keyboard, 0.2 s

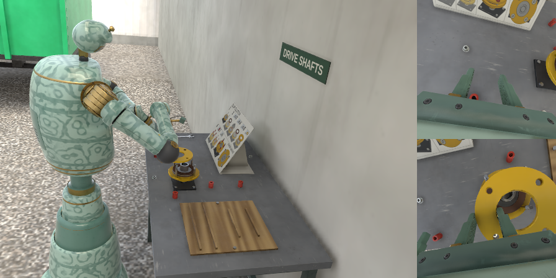R -95 726 1503, 37 93 10, 24 0 -97, 40. L -170 778 1702, 70 71 11, 15 0 -99, 49. Base. Camera 890, 4 40 91, 100 -10 0

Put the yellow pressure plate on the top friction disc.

R> d18 f4 w6 x40
